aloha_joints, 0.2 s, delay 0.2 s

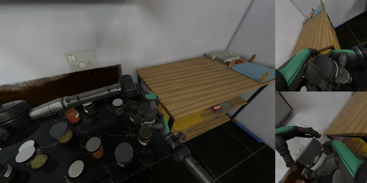R joints -6 25 -26 104 29 9 77, 468 -50 865, 42 91 -1, 91 -42 2, 87, tips 15 -6 124, 21 96 125, 4 95 126, -13 95 122, -28 90 109. L joints 72 29 -77 105 54 -63 28, 466 -54 921, -1 1 -100, -67 74 1, 96, tips 15 18 120, 21 -111 121, 4 -112 123, -13 -112 118, -27 -105 102. Torso joints 273. Base. Head 0 36. Camera 129 0 1336, 76 0 -66, 0 -100 0
[1.251, 0.505, -1.344, 1.840, 0.946, -1.106, 0.488, 1.00, 0.015, 0.018, 0.120, 0.021, -0.111, 0.121, 0.004, -0.112, 0.123, -0.013, -0.112, 0.118, -0.027, -0.105, 0.102, -0.113, 0.443, -0.457, 1.819, 0.514, 0.149, 1.336, 0.90, 0.015, -0.006, 0.124, 0.021, 0.096, 0.125, 0.004, 0.095, 0.126, -0.013, 0.095, 0.122, -0.028, 0.090, 0.109, 0.273, 0.000, 0.000, 0.000, -0.001, 0.620]

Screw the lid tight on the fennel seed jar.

[1.215, 0.406, -1.346, 1.879, 0.630, -1.405, 1.058, 1.00, 0.015, 0.017, 0.121, 0.021, -0.111, 0.121, 0.004, -0.112, 0.123, -0.013, -0.112, 0.119, -0.028, -0.108, 0.100, -0.113, 0.442, -0.457, 1.819, 0.513, 0.148, 1.335, 0.75, 0.016, 0.038, 0.124, 0.021, 0.064, 0.124, 0.004, 0.079, 0.124, -0.012, 0.089, 0.122, -0.027, 0.088, 0.110, 0.274, 0.000, 0.000, 0.000, -0.001, 0.619]
